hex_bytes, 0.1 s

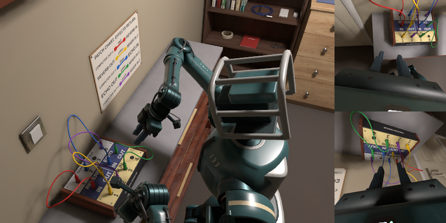R -115 820 728, -56 82 -9, 15 0 -99, 36. L -134 825 461, -47 81 35, 60 0 80, 36. Base. Camera 1078, 0 69 72, 100 1 0

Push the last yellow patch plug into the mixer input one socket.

800800800800800800AD47FA7FA7E8800800800AD4800800800
